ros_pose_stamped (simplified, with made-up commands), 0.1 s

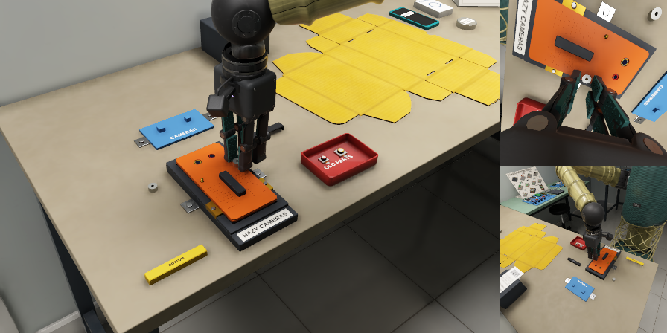R 751 33 49, -1 0 -100, 97 25 -1, 21. Base. Camera 205 328 536, 67 -37 -64, -48 -88 1
pose: {position: {x: 0.7509, y: 0.0330, z: 0.0490}, orientation: {x: -0.613, y: -0.790, z: 0.004, w: 0.001}}
gripper: {position: 0.0213}
base: {forward: 0.0000, left: 0.0000, turn_left: 0.000}

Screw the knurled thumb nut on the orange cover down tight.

pose: {position: {x: 0.7576, y: 0.0367, z: 0.0489}, orientation: {x: -0.426, y: -0.905, z: 0.004, w: 0.000}}
